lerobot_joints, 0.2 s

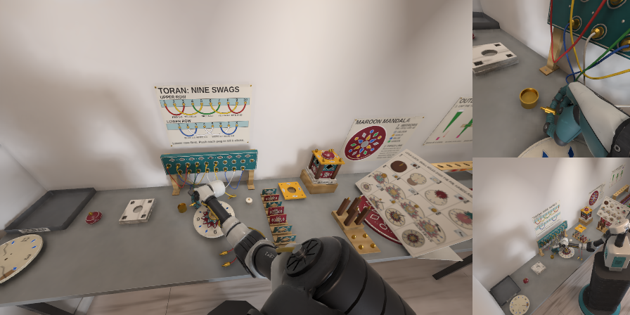R joints 25 14 69 27 -54 14, 600 -291 17, 11 39 -91, 97 -26 0, 2, tips 18 34 106, 19 58 108, 7 44 66, -10 40 59, -21 40 53. Torso joints 417. Base. Head -45 35. Camera 57 -66 717, 58 -58 -58, -71 -71 0
{"j1.pos": 25.3, "j2.pos": 13.6, "j3.pos": 69.2, "j4.pos": 27.4, "j5.pos": -53.7, "j6.pos": 14.0, "grip.pos": 2, "thumb_x.pos": 17.9, "thumb_y.pos": 34.1, "thumb_z.pos": 105.8, "index_x.pos": 18.7, "index_y.pos": 57.7, "index_z.pos": 107.7, "middle_x.pos": 6.5, "middle_y.pos": 43.7, "middle_z.pos": 65.9, "ring_x.pos": -9.6, "ring_y.pos": 39.7, "ring_z.pos": 58.6, "little_x.pos": -21.2, "little_y.pos": 39.9, "little_z.pos": 52.9, "t1.pos": 417.5, "forward.pos": 0.0, "left.pos": 0.0, "turn_left.pos": 0.0, "pan.pos": -44.9, "tilt.pos": 35.0}

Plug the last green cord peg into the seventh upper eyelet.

{"j1.pos": 21.7, "j2.pos": 13.6, "j3.pos": 76.8, "j4.pos": 26.1, "j5.pos": -57.1, "j6.pos": 17.0, "grip.pos": 0, "thumb_x.pos": 17.9, "thumb_y.pos": 36.6, "thumb_z.pos": 104.4, "index_x.pos": 19.0, "index_y.pos": 53.5, "index_z.pos": 105.7, "middle_x.pos": 6.5, "middle_y.pos": 43.7, "middle_z.pos": 63.9, "ring_x.pos": -9.7, "ring_y.pos": 40.7, "ring_z.pos": 57.6, "little_x.pos": -20.9, "little_y.pos": 40.3, "little_z.pos": 52.3, "t1.pos": 417.5, "forward.pos": 0.0, "left.pos": 0.0, "turn_left.pos": 0.0, "pan.pos": -44.9, "tilt.pos": 35.0}
